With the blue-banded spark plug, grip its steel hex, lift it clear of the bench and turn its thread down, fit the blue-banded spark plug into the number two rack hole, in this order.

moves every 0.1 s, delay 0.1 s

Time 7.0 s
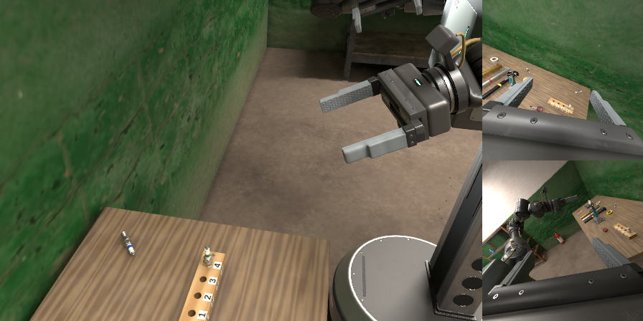C538 R580577461485518403410539521110e570599576 L534581363407536493492500600110e643561325

hold
B505500500
B518500500
B533500500
B546500500
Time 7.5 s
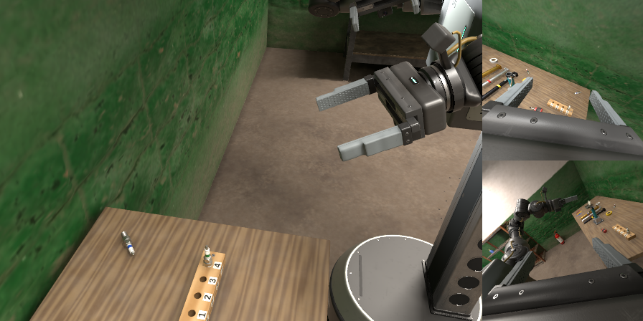C538 R577577462484518403410538521110e567599577 L531580363407535493492500600110e640561326

B553500500
B553500500
B545500500
B531500501
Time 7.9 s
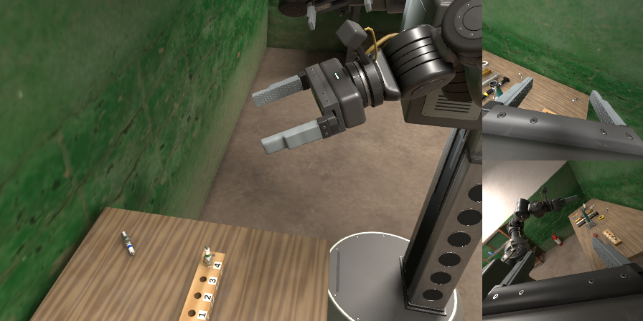C538 R553578467485518403411539521110e547599581 L507581369407536493492500600110e620561330

B515500501
hold
hold
hold
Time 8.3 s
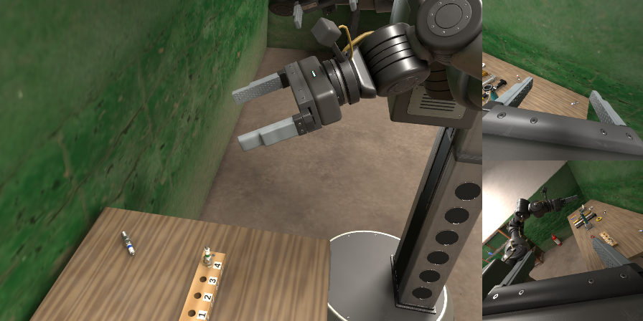C538 R549577468485518403410539521110e539599582 L503581369407536493492500600110e612561332

hold
hold
hold
hold
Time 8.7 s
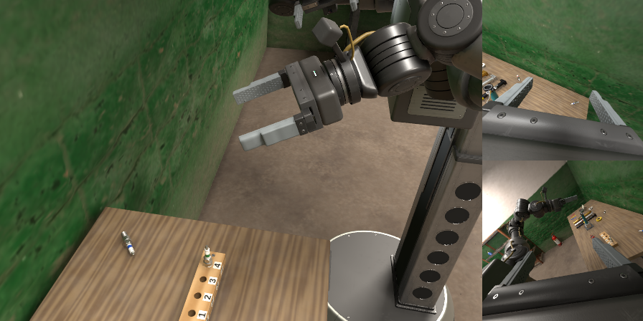C538 R548577468485518403410539521110e539599582 L502581369407536493492500600110e612561332

hold
L499501500501500500500
L494505500505499499500
L489510499511498497500
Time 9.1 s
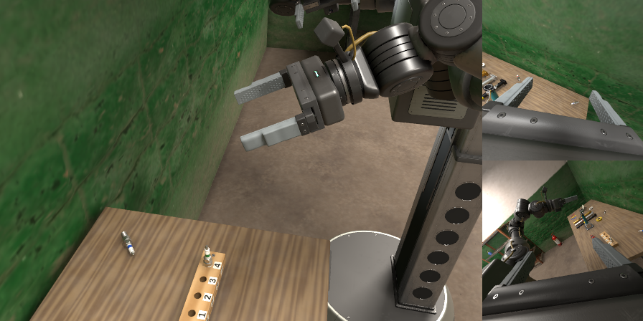C538 R549577468485518403410539521110e539599582 L503581369407536493492499600110e612561332

L483516498517498495500e483512496
L477521498522497493500e477517494
L472528498528495491500e471519495
L467536500532493488500e466522495
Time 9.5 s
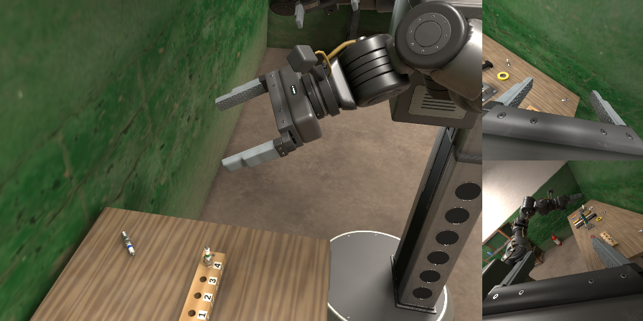C538 R549577468485518403410539521110e539599582 L495588368410544500487475596110e606565330

L463543503536492486500e460526497
L460549507538491483500e456527499
L458556511539490481500e452526503
L458562516539488479500e448527507
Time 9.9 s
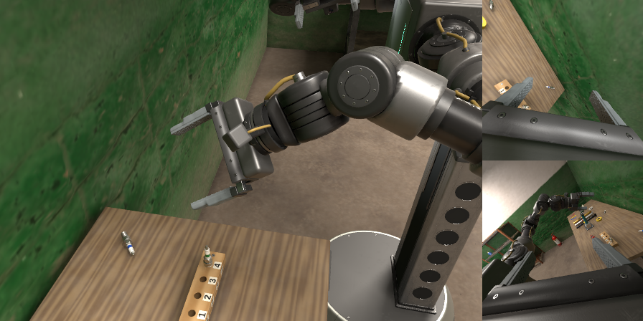C538 R549577468485518403410539521110e539599582 L480606370420558516467436570110e590575329

L459566520538486476500e446528511
L461568525536485474500e444529515
L464570528533485473500e443525520
L467568530529484473500e444522525
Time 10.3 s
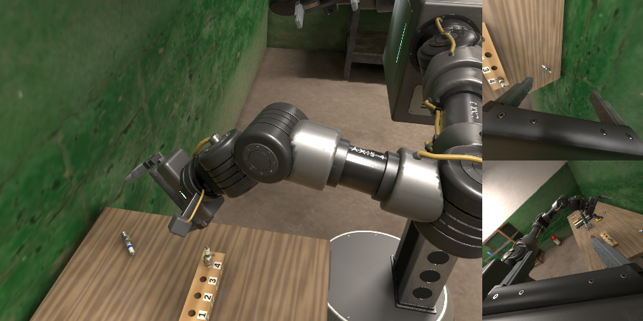C538 R549577468485518403410539521110e539599582 L464632379437569537434428523110e569586333

L471565530526483473500e447521529
L475560529522483474500e450520532
L478555527518484475500e453516535
L480548525514485477500e456514537
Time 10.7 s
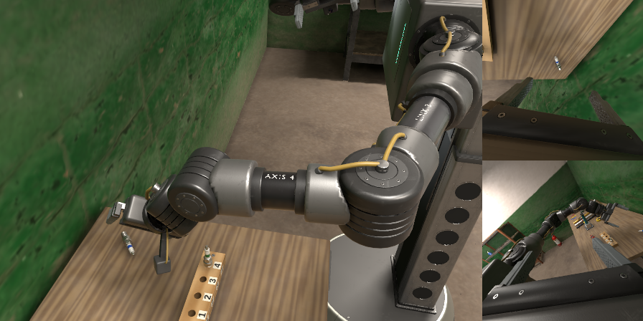C538 R549577468485518403410539521110e539598582 L452658390455574550411457484110e547595345

L482540521510485480500e462510535
L484533518508486483500e468507533
L486525515506488485500e472504532
L488518512504490488500e477505529
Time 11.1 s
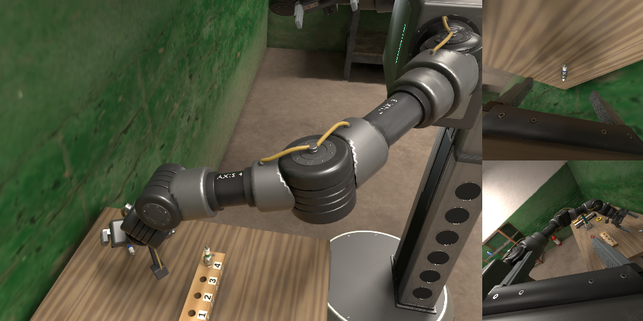C538 R549577468485518403410539521110e539599582 L445674399466577553409486462110e531599359

L490513509502491491500e482504523
L491509507501493493500e487501520
L493506505501495495500e490499515
L496503503e494500508
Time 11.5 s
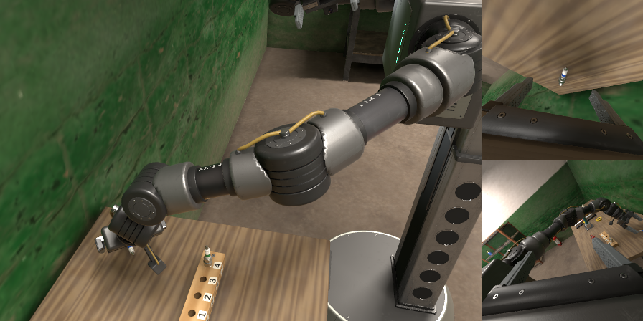C538 R549577468485518403410539521110e539599582 L441679402470580552413499452110e523600369

hold
hold
hold
L499508504500500500460
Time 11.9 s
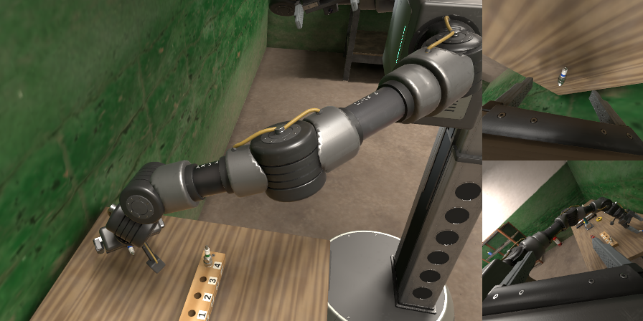C538 R549577468485518403410539521110e539599582 L440679403470580552413500450110e522600371

L497516508500500500460
L496521510500500500460
L495518508500499500460
L497515507500499500464
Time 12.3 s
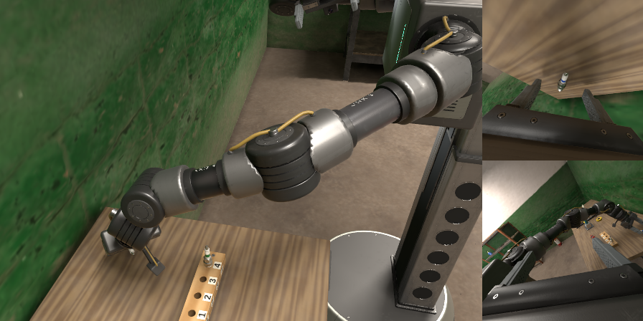C538 R549577468485518403410539521110e539599582 L439686405470580552413500450073e520604375

L497511505
L498508504
L499505502
hold
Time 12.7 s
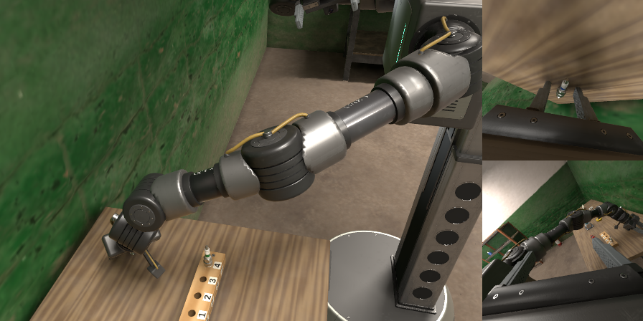C538 R549577468485518403410539521110e539599582 L438690407470580552414500450044e519607379

hold
hold
L500499500500500500460
L500500500500500500460
L500500500500500500460
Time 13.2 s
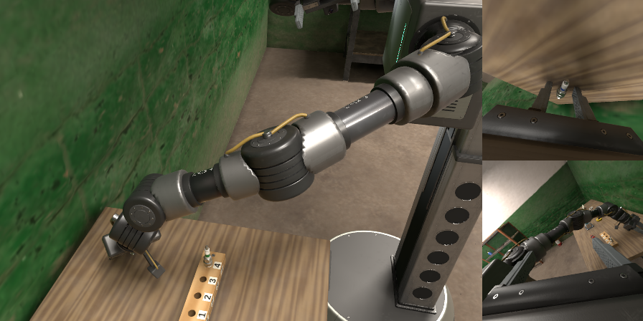C538 R549577468485518403410539521110e539599582 L438690407470580552414500450033e519608380

hold
hold
hold
L500496500
L501491500
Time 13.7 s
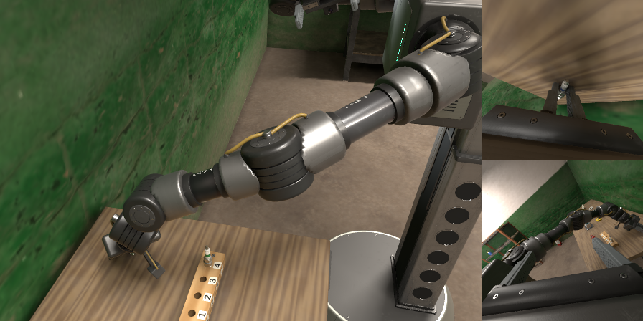C538 R549577468485518403410539521110e539599582 L438690407470580552414500450017e519608380

L501482499
L503474498
L503469498
L503470498
